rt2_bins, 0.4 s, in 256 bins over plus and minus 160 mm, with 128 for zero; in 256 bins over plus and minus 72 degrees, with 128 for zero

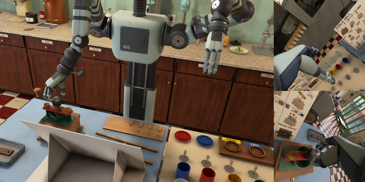R 463 -249 202, -2 0 -100, 78 -63 -1, 34, tips 13 16 105, 20 63 106, 6 62 106, -8 34 55. L 438 344 445, 0 0 -100, -100 0 0, 81, tips 13 10 103, 18 -89 104, 3 -89 105, -11 -90 102. Base. Camera 1241 282 776, -84 -19 -51, -25 97 6

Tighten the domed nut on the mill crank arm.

0 128 129 128 129 128 196 147 128 128 128 128 128 128 128 128 128 128 128 128 128 128 128 128 128 128 0 128 128 128 128 128 128 128 128 128 128 128 128 128 128 128
